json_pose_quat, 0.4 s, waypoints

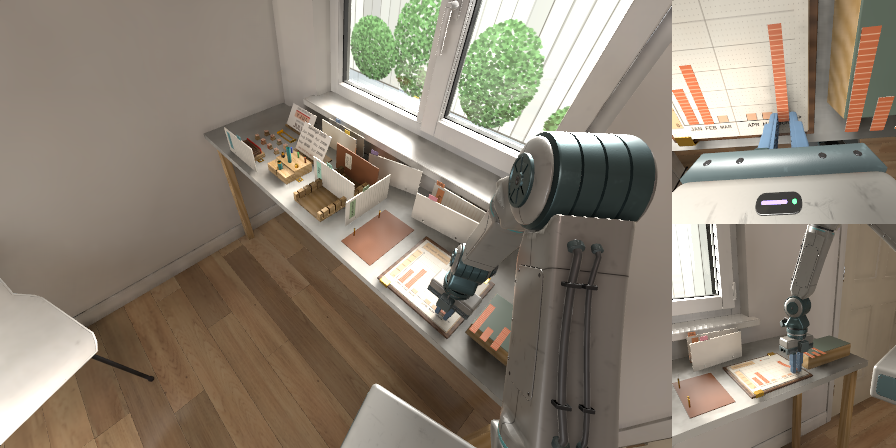R 450 150 791, 0 0 -100, -27 -96 0, 15. Base. Camera -10 192 1540, 57 36 -74, 53 -85 0
{"arm": {"position": [0.450, 0.150, 0.791], "rotation": [0.002, -0.991, 0.137, 0.000], "gripper": 0.015}, "base": [0.000, 0.000, 0.000]}

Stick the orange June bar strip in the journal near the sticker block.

{"arm": {"position": [0.449, 0.150, 0.787], "rotation": [0.002, -0.990, 0.138, 0.001], "gripper": 0.012}}
